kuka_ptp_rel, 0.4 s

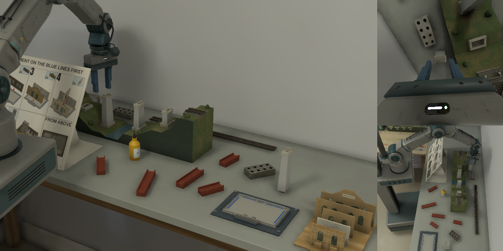R joints 1 56 2 70 -2 55 117, 700 -2 98, 0 -1 -100, -90 43 0, 44. Torso joints 582. Camera -1038 -855 788, 88 27 -40, 30 -95 2

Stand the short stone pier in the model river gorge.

PTP_REL {A1 -0.18, A2 1.17, A3 -0.13, A4 -0.01, A5 0.08, A6 -1.14, A7 0.07}
